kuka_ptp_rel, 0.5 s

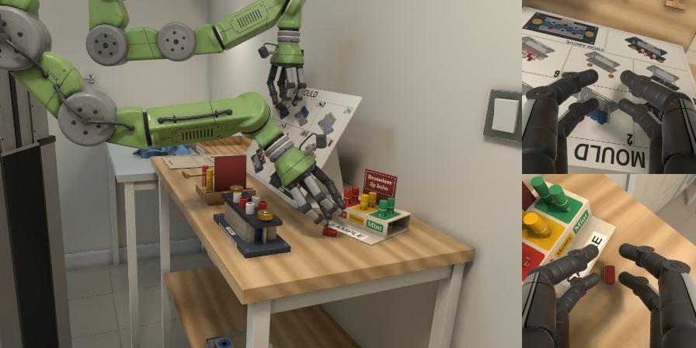R joints -22 3 25 69 133 72 -70, 653 -78 52, 69 -16 -71, -22 -98 0, 21, tips 18 -18 146, 18 19 147, -18 19 147, -18 -18 147. L joints 11 -3 86 35 105 165 44, 524 281 235, 0 0 -100, -65 76 0, 23, tips 18 19 147, 18 -20 146, -18 -19 146, -18 19 146. Torso joints 819. Base. Camera 601 -901 346, -11 96 -26, 99 12 4

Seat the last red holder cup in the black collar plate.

R: PTP_REL {A1 -0.26, A2 1.50, A3 -2.69, A4 -2.69, A5 -0.74, A6 -3.43, A7 4.55}
R: GRIP(13.9)
R: SET_thumb({thumb_x 0.0, thumb_y 4.6, thumb_z 0.0})
R: SET_index({index_x 0.0, index_y -5.1, index_z 0.0})
R: SET_middle({middle_x 0.0, middle_y -5.3, middle_z 0.0})
R: SET_ring({ring_x 0.0, ring_y 5.5, ring_z 0.0})
L: PTP_REL {A1 -0.01, A2 -0.07, A3 0.08, A4 0.01, A5 -0.02, A6 0.02, A7 -0.01}
L: GRIP(22.7)
